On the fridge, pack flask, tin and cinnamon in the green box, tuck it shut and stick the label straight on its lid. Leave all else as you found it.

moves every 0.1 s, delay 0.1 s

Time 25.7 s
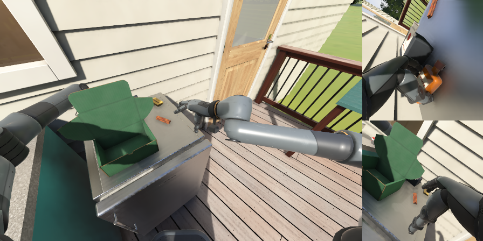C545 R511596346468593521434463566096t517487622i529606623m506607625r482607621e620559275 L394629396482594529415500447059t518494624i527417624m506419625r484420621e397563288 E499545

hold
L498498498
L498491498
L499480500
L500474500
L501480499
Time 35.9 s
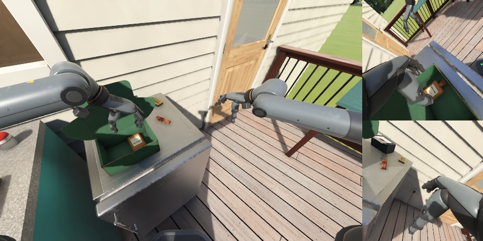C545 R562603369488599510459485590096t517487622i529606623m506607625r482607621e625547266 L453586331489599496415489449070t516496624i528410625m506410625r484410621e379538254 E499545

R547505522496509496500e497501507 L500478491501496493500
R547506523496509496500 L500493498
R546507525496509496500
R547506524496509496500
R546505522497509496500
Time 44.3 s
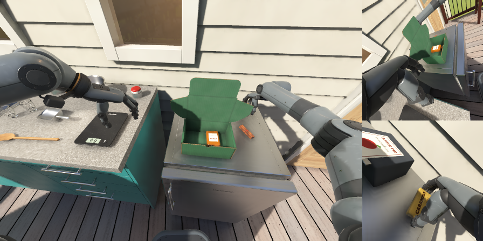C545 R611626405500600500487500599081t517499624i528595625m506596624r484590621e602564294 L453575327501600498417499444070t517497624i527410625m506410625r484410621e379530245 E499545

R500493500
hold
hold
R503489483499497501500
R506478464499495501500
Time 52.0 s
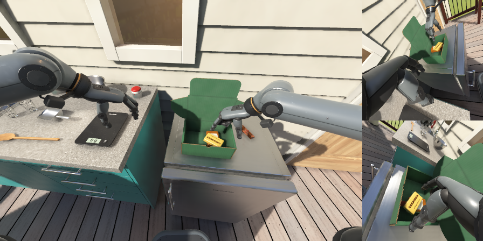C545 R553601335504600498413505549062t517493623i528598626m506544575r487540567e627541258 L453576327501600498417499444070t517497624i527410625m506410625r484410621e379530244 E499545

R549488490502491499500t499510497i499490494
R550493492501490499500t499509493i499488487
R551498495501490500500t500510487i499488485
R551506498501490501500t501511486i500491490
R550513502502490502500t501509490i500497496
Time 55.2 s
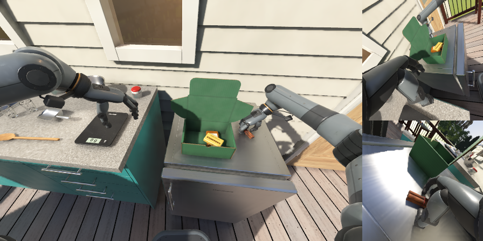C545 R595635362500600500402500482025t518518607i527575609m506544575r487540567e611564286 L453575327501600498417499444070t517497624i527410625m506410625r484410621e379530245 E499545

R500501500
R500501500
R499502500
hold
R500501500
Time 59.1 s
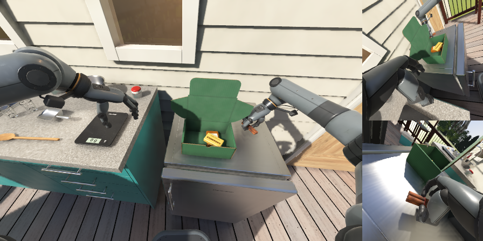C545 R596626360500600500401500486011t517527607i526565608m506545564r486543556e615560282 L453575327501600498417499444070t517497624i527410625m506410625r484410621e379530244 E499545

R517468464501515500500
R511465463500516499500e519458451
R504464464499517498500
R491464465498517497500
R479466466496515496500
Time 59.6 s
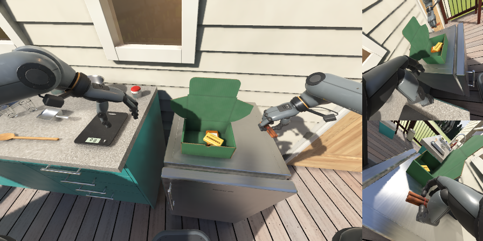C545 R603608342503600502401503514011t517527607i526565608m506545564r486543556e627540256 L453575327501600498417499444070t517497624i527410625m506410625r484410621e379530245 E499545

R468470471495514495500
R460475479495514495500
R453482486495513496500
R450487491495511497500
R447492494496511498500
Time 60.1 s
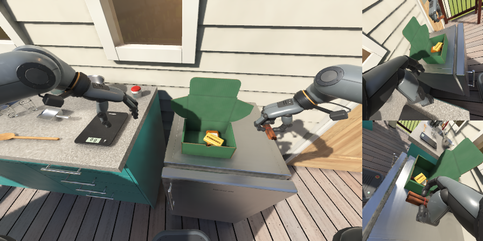C545 R583592328512599492410514541011t517527607i526565608m506545564r486543556e626527242 L453575327501600498417499444070t517497624i527410625m506410625r484410621e379530245 E499545

R447497498498511499500
R447501502500512500500
R448505505500512501500
R449510509501513502500
R452515513503514503500
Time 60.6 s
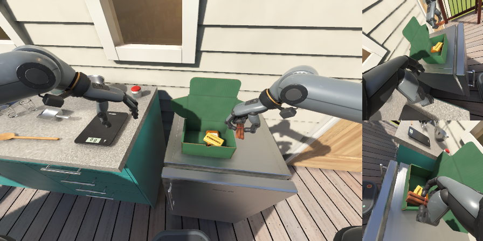C545 R557592328512599487420517557011t517527607i526565608m506545564r486543556e627534252 L453575327501600498417499444070t517497624i527410625m506410625r484410621e379530245 E499545

R455521517504516504500
R459525518505516504500
R465529519505516504500
R471533519505515503500
R478536516505513502500
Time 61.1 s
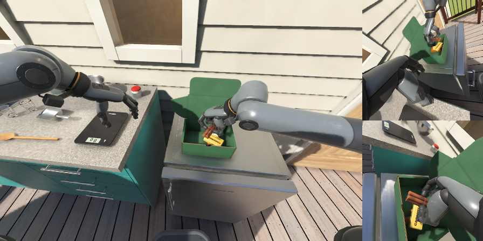C545 R533603337503600492438508578011t517527607i526565608m506545564r486543556e622552271 L453575327501600498417499444070t517497624i527410625m506410625r484410621e379530245 E499545

R483538513504511502500
R488539510503509501500
R493537507503506500500
R496535505502505500500e492521501
R498532503501504500500
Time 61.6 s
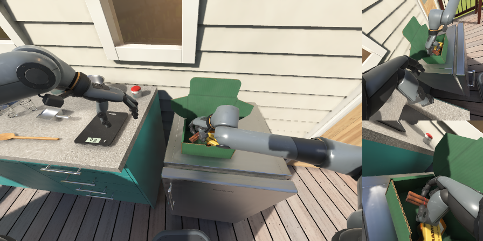C545 R524622344499600498453501588011t517527607i526565608m506545564r486543556e615570278 L453575327501600498417499444070t517497624i527410625m506410625r484410621e379530245 E499545

R500525501
R501518500501501500500
R500509500
hold
hold
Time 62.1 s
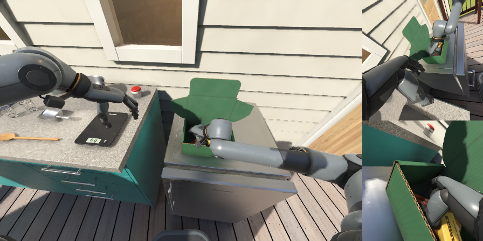C545 R523634345499600500456500590011t517527607i526565608m506545564r486543556e613577278 L453575327501600498417499444070t517497624i527410625m506410625r484410621e379530245 E499545

Rt500504499i500497499
Rt500501500i500499500
Rt500499500i500501500
Rt500498500
Rt500497500i500502500
Rt500497501i500503500
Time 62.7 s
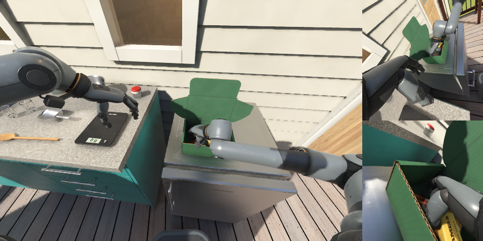C545 R523634345499600500456500590013t517527607i526566609m506545564r486543556e613577278 L453575327501600498417499444070t517497624i527410625m506410625r484410621e379530245 E499545

Rt500494500i500506500m500500502r500499502
Ri500506500m500499505r500498505
Rt500496500m500498507r500497506
Rm500499507r500498507
Rm500500506r500499505
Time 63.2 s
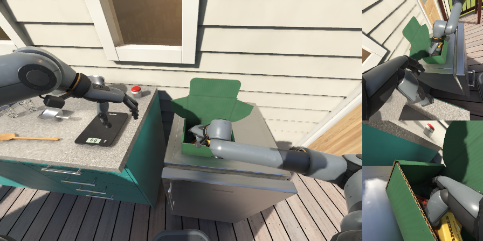C545 R523634345499600500456500590022t517520607i526573609m506544568r487541561e613577278 L453575327501600498417499444070t517497624i527410625m506410625r484410621e379530245 E499545

Rr500500504
hold
Rm500500501
hold
R501498500
R502487498499498499500
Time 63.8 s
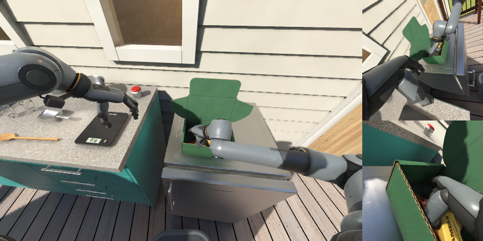C545 R523634345499600500456500590023t517519608i526573609m506544574r487540566e613577278 L453575327501600498417499444070t517497624i527410625m506410625r484410621e379530245 E499545

R504475497499496499500
R508466494498494499500
R512463491497492499500
R517461488497491499500
R522461486497490499500t500497500i500503500
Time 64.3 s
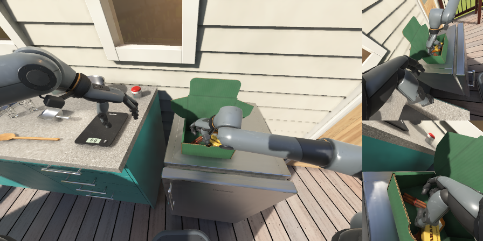C545 R528619341501600497447503585023t517519608i526573609m506544574r487540566e618567277 L453575327501600498417499444070t517497624i527410625m506410625r484410621e379530245 E499545

R527461485496489499500t500492505i501508505e518454476
R530460484496489500500t500487512i501513513
R534460485497489501500t500489513i500510513
R538461486498489501500t500493509
R541463490500490502500i500503503
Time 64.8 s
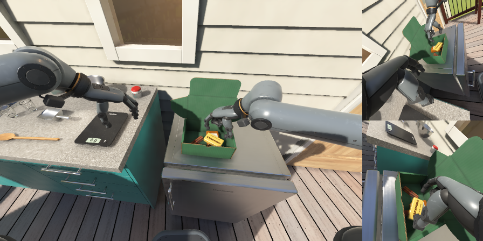C545 R544598333502600492432507573043t517506620i527587622m506544574r487540566e626544262 L453575327501600498417499444070t517497624i527410625m506410625r484410621e379530245 E499545

R542465494501492503500
R544466500503494504500t500499501
R546468505504495505500
R547471512506496506500
R546474518508497507500
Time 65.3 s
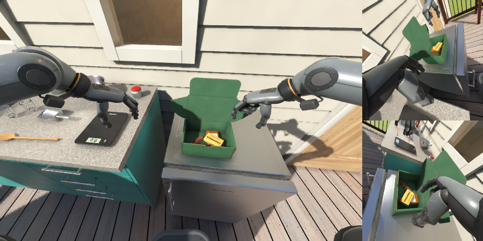C545 R569578333495600500422496563046t517504623i527589624m506544574r487540566e625524239 L453575327501600498417499444070t517497624i527410625m506410625r484410621e379530245 E499545

R542477526509498509500
R537481534509498510500
R524488543509497511500
R510495550508496511500
R492502551506495508500e501528548
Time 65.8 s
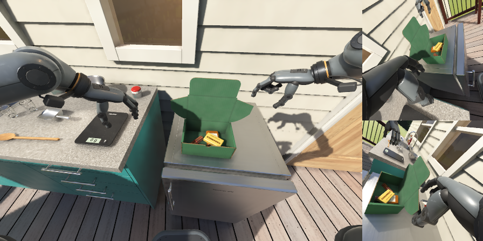C545 R584570350478596514422474557046t517504623i527589624m506544574r487540566e626527243 L453575327501600498417499444070t517497624i527410625m506410625r484410621e379530245 E499545

R479505548504495505500
R471505543503495502500
R471505535502495499500
R480502521
hold
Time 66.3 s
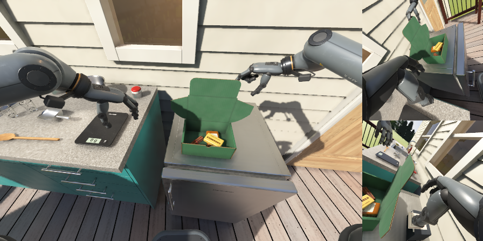C545 R572572373471594516418466547046t517504623i527589624m506544575r487540566e622542270 L453576327501600498417499444070t517497624i527410625m506410625r484410621e379530244 E499545

hold
R501500498501500500500
hold
hold
B500500499
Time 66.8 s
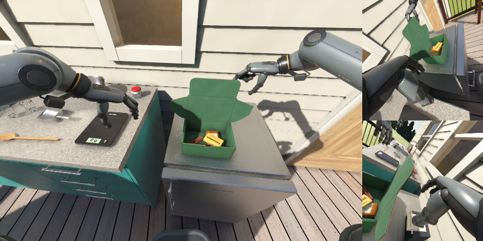C545 R572572374471594517419466547046t517504623i527589624m506544575r487540566e622542270 L453575327501600498417499444070t517497624i527410625m506410625r484410621e379530245 E499545

B497500490
B491500474
R502499498 L502499499 B485501454
B481501440
R504499497 B479501434
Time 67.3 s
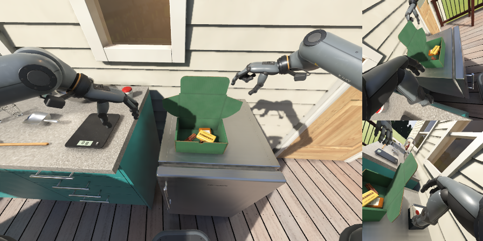C545 R573572373471594517418467547046t517504623i527589624m506544575r487540566e621542274 L454576327501600498417499444070t517497624i527410625m506410625r484410621e379530242 E499545

B479501437
R499500500500501500500 B481501443
R498499500 B485501455
R498499501500500500500 B491500473
R497500502
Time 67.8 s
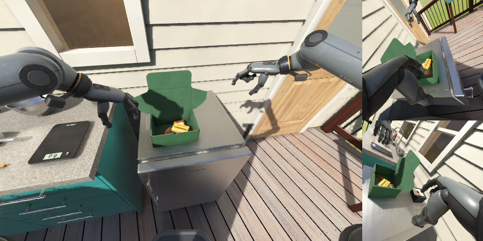C545 R573572373471594518419466548046t517504623i527589624m506544575r487540566e622542272 L453575327500600498417499444070t517497624i527410625m506410625r484410621e378530245 E499545

R496501503 L498501502
hold
hold
hold
L501499498
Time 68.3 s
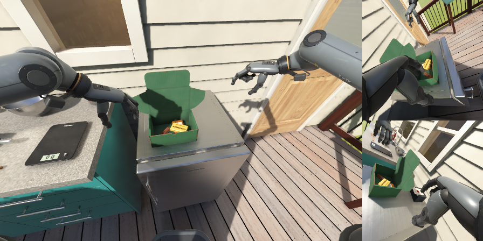C545 R572572374471594517419466548046t517504623i527589624m506544575r487540566e623542270 L453575327501600498417499444070t517497624i527410625m506410625r484410621e379530245 E499545

hold
hold
hold
Rt500499500i500501501m500500502
Rt500495500i501506501m500502515r500499508
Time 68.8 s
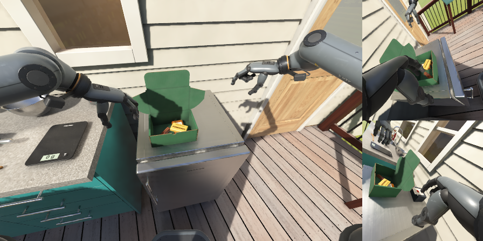C545 R572572374471594517419466548046t517504623i528590624m506543575r487540566e623542270 L453575327501600498417499444070t517497624i527410625m506410625r484410621e379530245 E499545

Rt500489500i501510501m500520538r500505531
Rt500486499i501510500m500550545r498536552
Rt500488499i501510499m500558533r495561545
Rm500539512r495559522
Ri500504499m500520500r497531503
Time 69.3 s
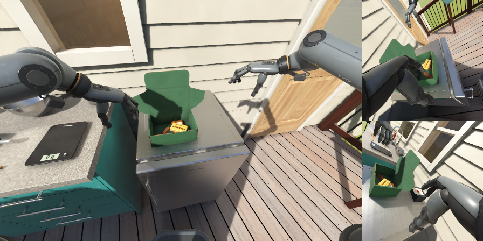C545 R572572374471594517419466548095t516488622i529604624m506594625r484583623e622542270 L453575327501600498417499444070t517497624i527410625m506410625r484410621e379530245 E499545

Rm500509499r499514498
R499500500t501501500i500496501m500499500r500503499 Lt500499500i500501500m500501500r500501500
R494500500503495499500t500506502i499489501m500490500r500495499 L500499505502505500500t500496500i500502500
R488500499506489497500t500511502i499489501m500488500r501490499 L501498512506512501500t500499500i500501500
R485500500508486497500t500515501i499488500m500488500r501489499 L502498517508516502500
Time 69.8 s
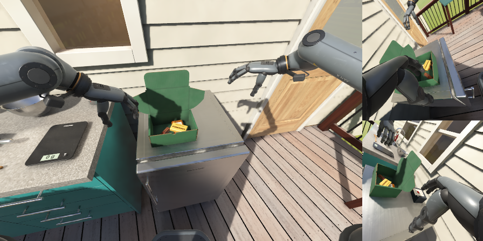C545 R570572374471594519416465542091t517490623i528598625m506598625r483600621e622543271 L453575329500600500414500448067t517495624i527411625m506410625r484410621e379530246 E499545

R484500500508485497500t500507501i500500501m500501500r501494500 L502499518508517502500
R484501500508484496500t500498500i500500499m500499500r500499500 L502499518508516502500
R484500499509484496500t500501500i500497500m500497500r500496500 L503498518509516501500
R484500499509485496500t500502499i500498499m500495500 L503498518508517501500
R483500499508485497500t500502499i500497500r500497500 L503498519508517502500
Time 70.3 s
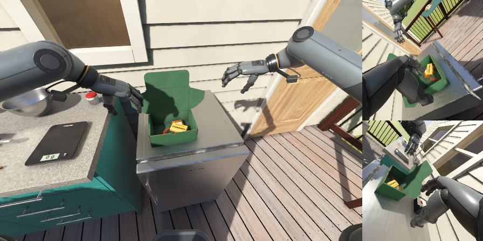C545 R561572374471592526405468508073t517501624i528591625m506590625r484590621e618547278 L455574340500599517402504481068t517495624i527411625m506410625r484411621e379540259 E499545

R483501500508485497500t500503500i500498500 L503499520508517502500
R484501501508485496500i500497500m500499500e490500513 L502499520508516502500
R483500501508484496500t500501500i500499500 L503498520509516502500
R482500501508484496500t500501500i500499500 L503498520509517502500
R482500501508485497500t500505500i500497500m500498500 L502500520508517502500
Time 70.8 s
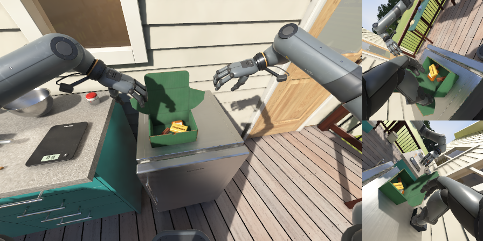C545 R553573374469590530405475479069t517503624i527589625m506589625r484589621e614548284 L456574350504595530400501509068t517495624i527411625m506410625r484411621e383547269 E499545

R482500502509485497500t500502500i500501500m500501500 L502500521508517501500
R481501503509484496500i500501500m500501500 L503500521509516501500
R481500503508484496500t500499500m500501500 L503499520509516502500
R481500503508485496500 L502499519509516502500
R480500504508485496500 L502500519509517502500
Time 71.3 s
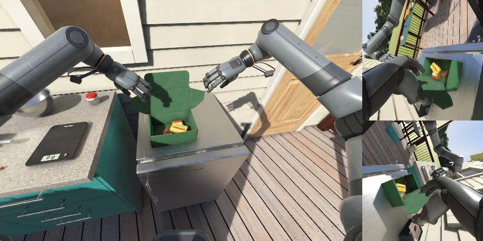C545 R542573376466587535416488447067t517505624i527589625m506589625r484589621e604550294 L458574363514589543409494542068t517495624i527411625m506410625r484411621e391553282 E499545

R480500505508485496500 L502502519508517502500
R480500506508485496500 L501504519508516502500
R480501507508484496500 L501511517508515501500
R480501508508484496500 L501519513508514501500e508506508
R480501508508485496500e473493514 L500517507505509501500
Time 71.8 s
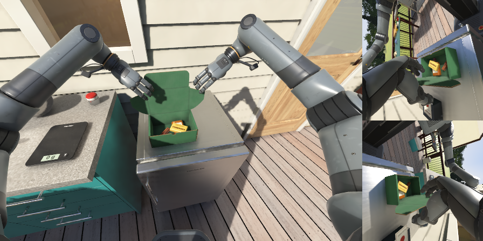C545 R532573379462585537433502426067t517505624i527589625m506589625r484589621e594549301 L459577372525583549424485563068t517495624i527411625m506410625r484411621e397555289 E499545

R480503509509485496500e473490513 L499507503502504501500
R483509508508486497500
R486518507507487497500
R492517505505492498500
R497508502 L501500500
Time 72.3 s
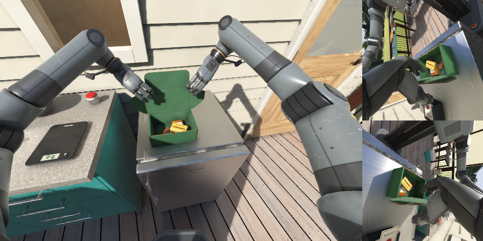C545 R523578384457582537455517412067t517505624i527589625m506589625r484589621e580547308 L459579373527582550428482568068t517495624i527411625m506410625r484411621e398556290 E499545

hold
hold
hold
hold
R500511501 L497509499
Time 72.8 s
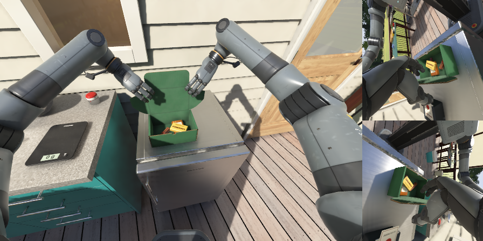C545 R522579384457582538456518412068t517505624i527589625m506589625r484589621e579548308 L459579373527582550428482567068t517495624i527411625m506410625r484411621e398556290 E499545

R500521501i500499500r500499500 L494517497
R500524500500501500500m500499500 L495522498
R500520500499503501500t500502500i500497500m500497500r500497500 L498521499500498499500t500497500i500503500m500503500r500503500
R502511499496508503500t500503500m500499500r500497500 L500514498498493496500t500496500i500502500m500501500
R502502499493513506500t500513500i499493500m500497500r500496500 L499504498497488492500t501488500i500507500m500503500r500505500
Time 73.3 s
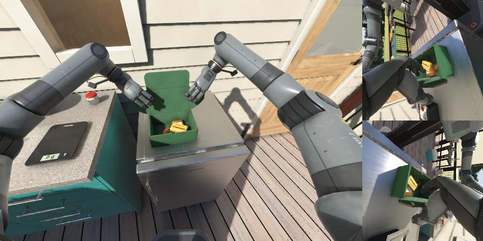C545 R523589384458582538453516413065t517506624i527587625m506587625r484587621e581552307 L458589372527582550427483566065t517494624i527413625m506412625r484412621e397559288 E499545

R502498497492515507500t500503500i500497500m500497500 L499499497496485491500t500497500i500503500m500504500
R502497495492515507500t500505500i500496500r500498500e519504492 L500498496495485491500t500492500i500505500
R501497494492515507500t500497500i500501500m500498500 L501497495495485490500t500503500i500499500
R501497494492515507500i500501500m500499500r500499500 L502497494495485490500t500502500i500500499m500502500r500501500
R500497494492515507500i500501500m500499500 L502497493495485490500t500504500i500499500m500501500
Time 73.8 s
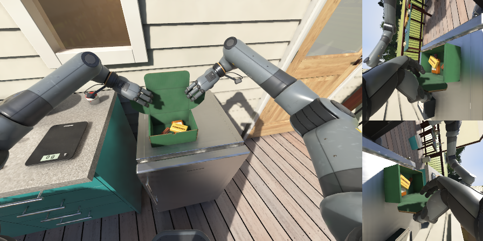C545 R523588382458583538430497429055t517512624i527582625m506584625r484585621e589556304 L458588371527582551410502544054t517487624i527417625m506416625r484416621e391562281 E499545

R500496493492515507500r500498500 L502497493495485491500e488497483
R500496493492515508500r500497500 L503497493495485491500e488496482
R499496493493515508500 L504497494496485490500e490497484
R498497494493515507500 L505497494496485490500
R497497493492515507500t501501499r500497500 L505497494495485490500
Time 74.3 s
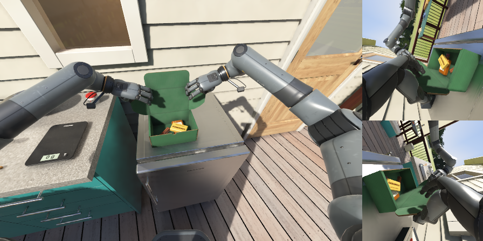C545 R523586379458582538415479452057t516510624i527583625m506584625r484584621e599559297 L459587367527582551404521516057t516491624i527417625m506417625r484416621e385561272 E499545

R496497493492515507500t502501499 L506497495495484491500t502499500r500501500
R495497493492516508500e517498486 L507497495495484491500
R494497492492515508500t502501500 L508497495496484490500
R493497492492515507500i500498500m500498500r500499500 L509497495496485490500t501500500i500502500m500502500r500502500
R491498491493513506500t501507501i500497500r500496500 L511498495496487492500t501493500i500504500r500505500
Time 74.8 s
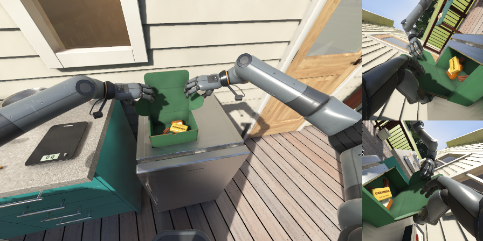C545 R520585375458582538409462482058t516509623i527583625m506584625r484581621e607559290 L463585365526582551408538486057t516491623i527417625m506417625r484417621e381557265 E499545

R489499490495511505500t501515499i499493499m500496499 L514498495496489493500t501483498i499508499m500504499
R487500490497507503500t502527497i499488499m500494499 L516499495498492495500t502470495i499514498m500507498
R486500491498504502500t502527495i499488498m500494498 L517500496499496497500t503462491i499518497m500510498
R485500493i499491499m500496499 L517501498t503475493i499511498m500506499
R487501496501499500500t500487502i500505501m500499501 L514500501t500517504i501492502m500499502r500501500e504505509
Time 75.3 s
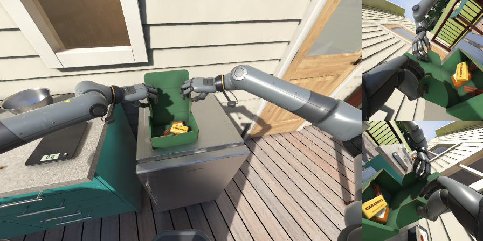C545 R514585371458582538411455498025t517532621i526569623m506576623r485577621e611557287 L471585362526582550415545471015t518462619i525434622m506426623r485422621e380554264 E499545

Rt499479504 L507500501501501500500t499531506e502499505
Rt499477503 Lt498533505m500497501e501499502
Rt499486500 Lt499520500
Rt500493500
R500500500t500498500 L500500500t500503500
